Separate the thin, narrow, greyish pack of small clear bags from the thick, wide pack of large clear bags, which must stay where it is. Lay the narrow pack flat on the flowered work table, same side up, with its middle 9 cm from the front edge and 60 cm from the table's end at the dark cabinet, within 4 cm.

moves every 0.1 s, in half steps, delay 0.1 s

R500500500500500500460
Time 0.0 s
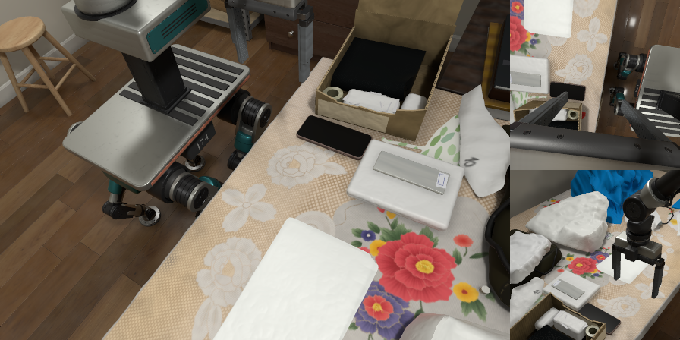C554 R494615391500600500416500553128e436487426

R512504492498492501460
R533510479496480499460
R563522460493462498479
R590530444491446497500
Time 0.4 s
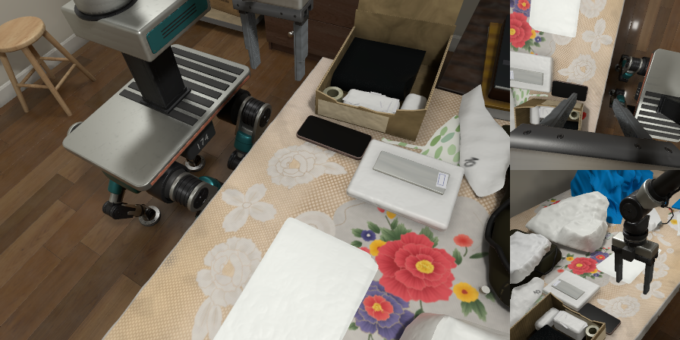C554 R499617388500600498410501544084e440490424

R607538432488434495500
R614544428486430496500
R614548428484428496500
R615552430484428496500
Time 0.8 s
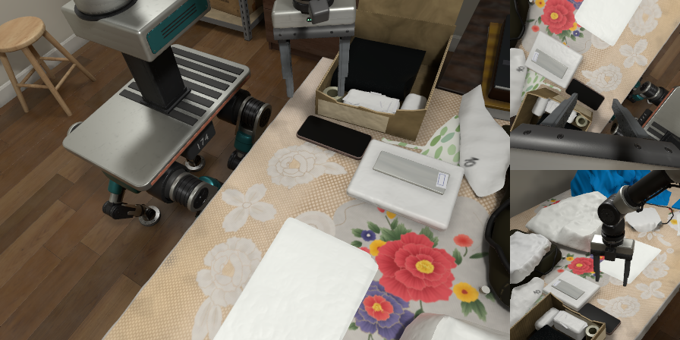C554 R516623377504600492400504508084e449499417

R615556432486428494500
R613560432486428494500
R609566434486428494500
R606572437484428494500
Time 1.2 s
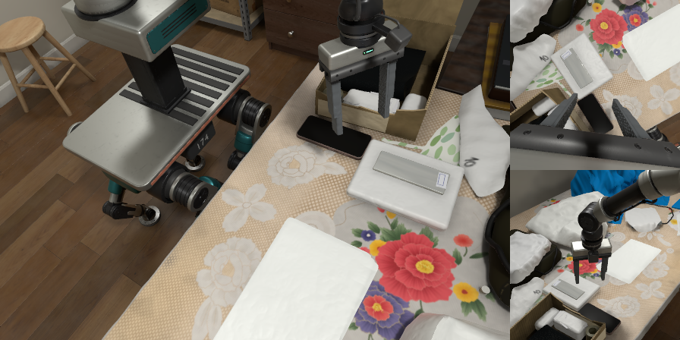C554 R539635363512598487409505458084e461521405

R594574444484428494500
R580572453486428494500
R560560465488436495500
R542550475488448495500
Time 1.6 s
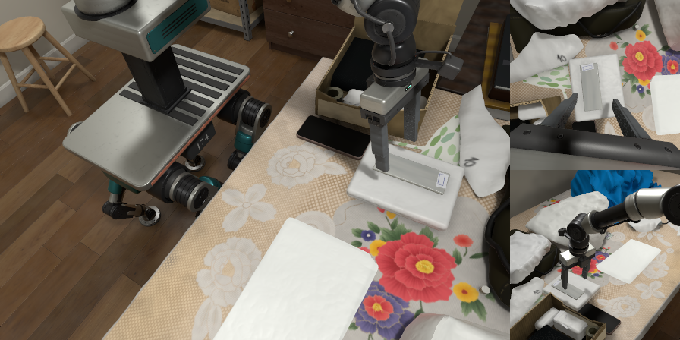C554 R553646355519597486433503426084e466538400

R527532486491466497500
R512516492495482497500
hold
hold
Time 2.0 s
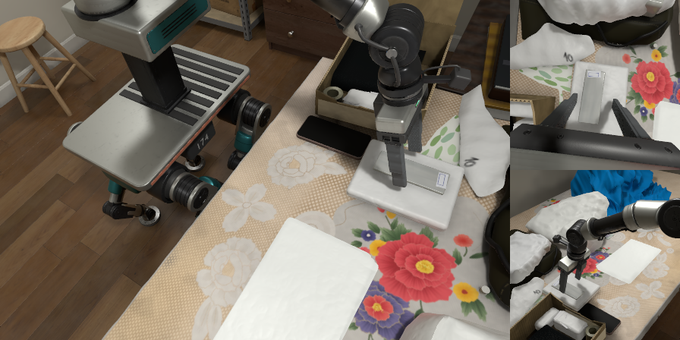C554 R557652352524596486449500414084e468548398

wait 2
R502502499
R504506501
R507508502
R507510502
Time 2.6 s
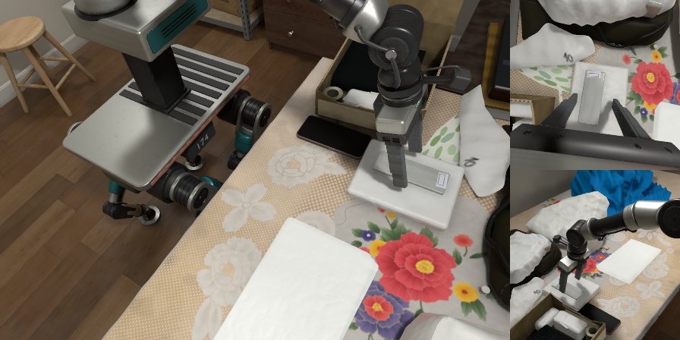C554 R557652352524596486449500414084e468549398

R509508502
R507510502
R507510502
R507510502
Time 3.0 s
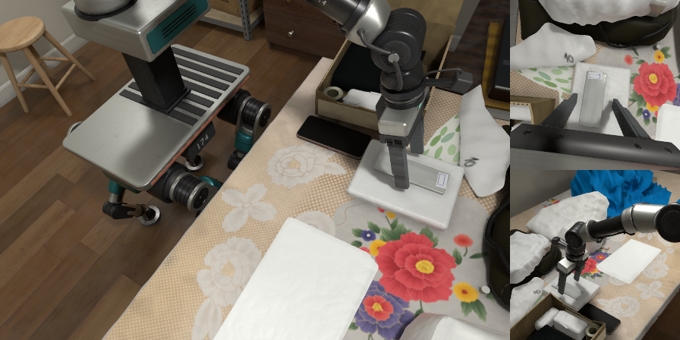C554 R559654353524596486449500414084e469552398

R504510501
R502510501
R500512500
R500514500
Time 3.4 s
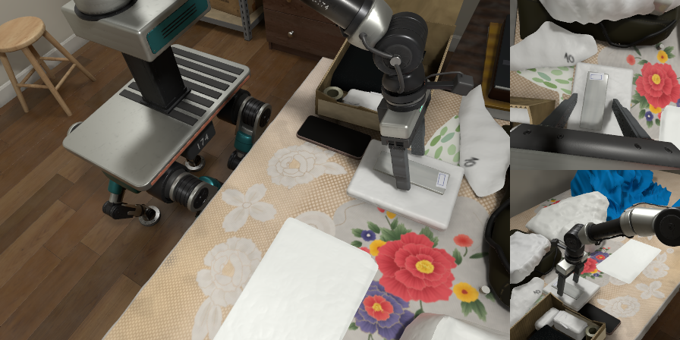C554 R560656353524596486449500414084e470554399

R500514500
R500512500
R500500500
hold
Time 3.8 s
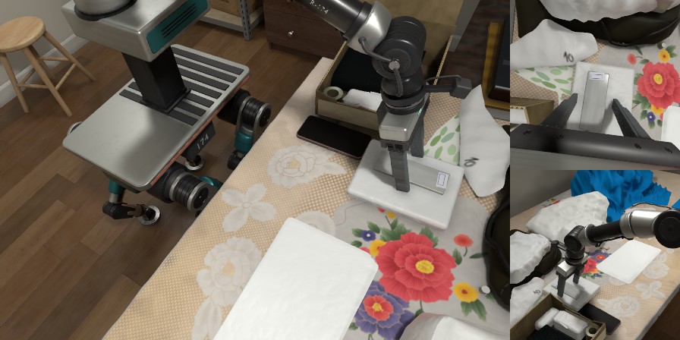C554 R560657353524596486449500414084e470555399

hold
hold
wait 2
R500500500500500500467
hold
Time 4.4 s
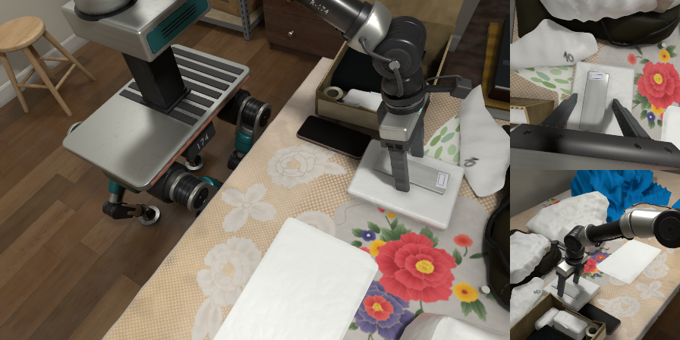C554 R560657353524596486449500414084e470555399

hold
hold
hold
hold
R495484497
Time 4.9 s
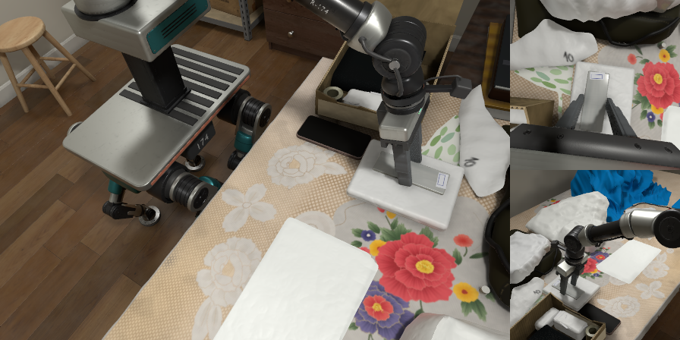C554 R560657353524596486449500414054e470555399

R488466495
R467450487500512500500
R442444480500526500500
R407446470500546500500
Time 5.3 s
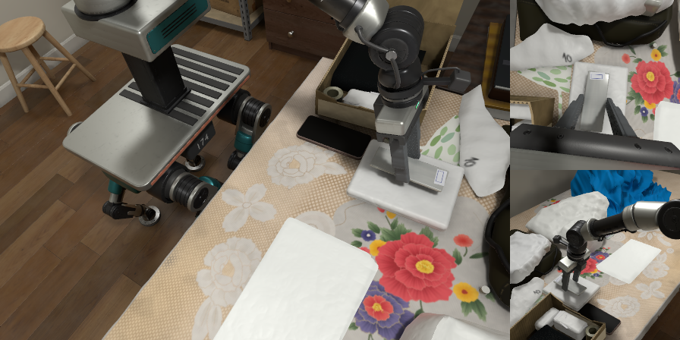C554 R555650351523596484443500418054e467544397

R381452459500560500500
R363466454502570499500
R356476452502572501500
R354486452501574502500
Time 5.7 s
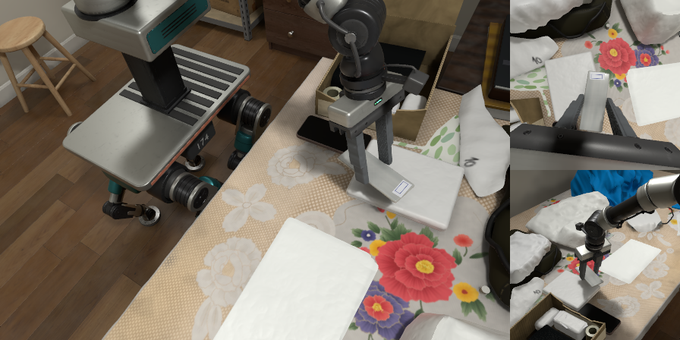C554 R535643344517596477419501442054e460529398

R355494454501572502500
R355502454501572502500
R352510453501572502500
R355516454501572502500
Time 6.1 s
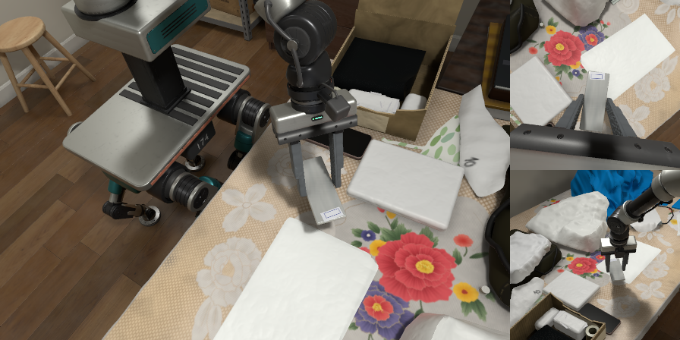C554 R505642335503596473401501490054e454517400

R358526457501572502500
R360536459500572500500
R365548461500570500500
R386556468500560500500
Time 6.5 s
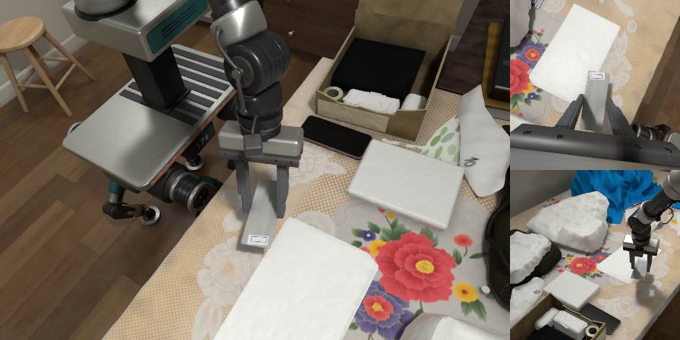C554 R482647328493596474404501529054e452517399

R413562474501546502500
R447558485499526502500
R470552492
R489538497
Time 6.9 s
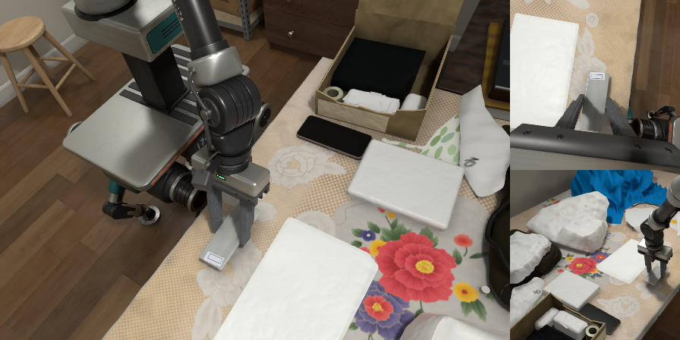C554 R468658324485596477415500553054e452523393

R498526499
R500514500
R500506500
hold
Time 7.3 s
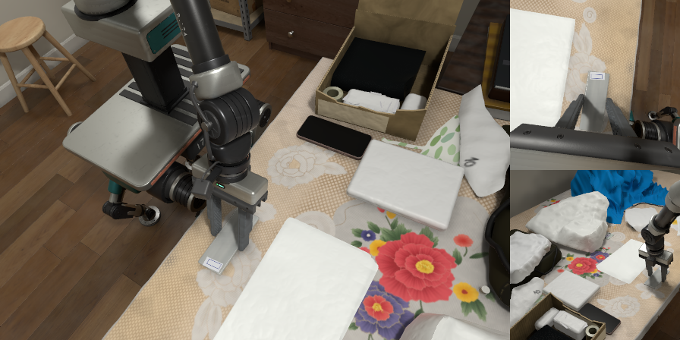C554 R467663323485596476415500553054e453527392

hold
R500502500500500500526
hold
hold
hold
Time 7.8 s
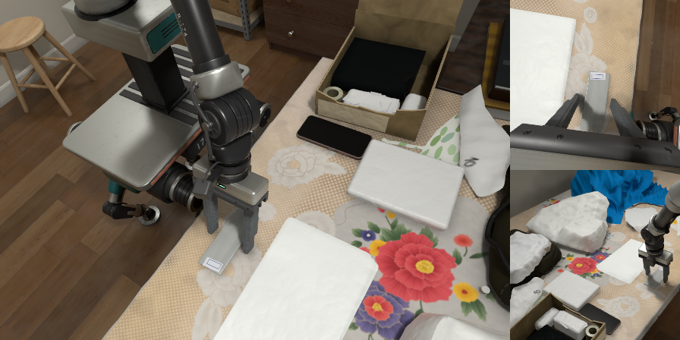C554 R467663323485596476415500553080e454527392

R498488501
R498464501
R502428501
R507396508
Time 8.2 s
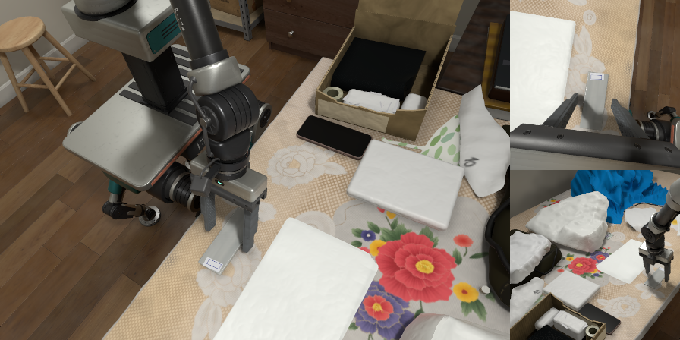C554 R467657323485596476415500553080e452523393

R510386514
R509396516
R508426514
R504460507
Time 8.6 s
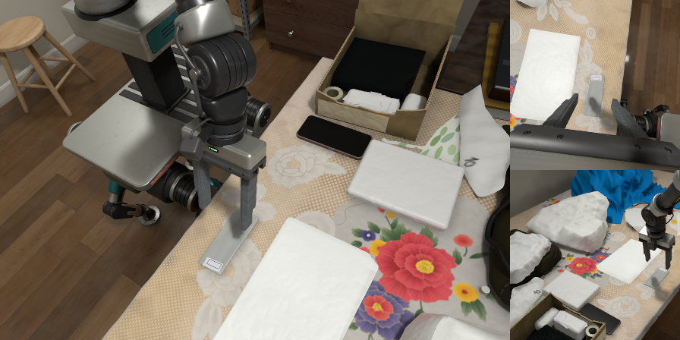C554 R468638326485596476415500553080e448511400

hold
hold
hold
hold
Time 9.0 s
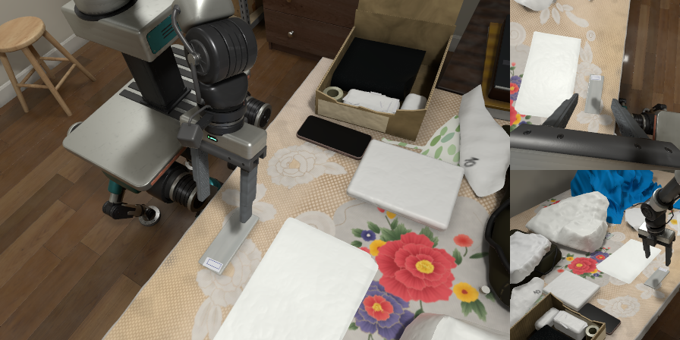C554 R469637326485596476415500553080e448510401

hold
hold
hold
hold
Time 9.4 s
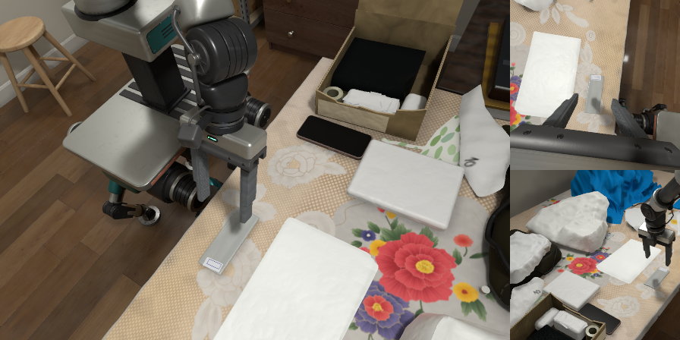C554 R469637326485596476415500553080e448510401

hold
hold
hold
hold
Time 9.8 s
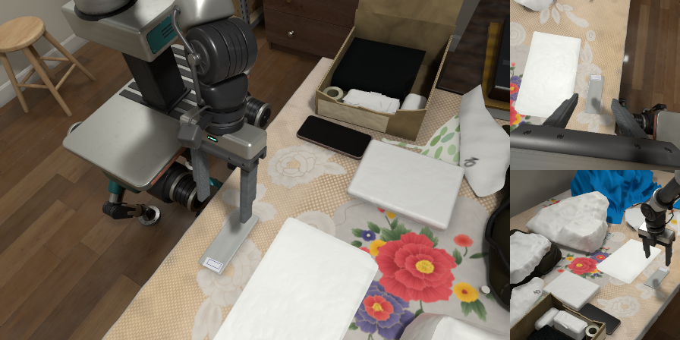C554 R469637326485596476415500553080e448510401

done
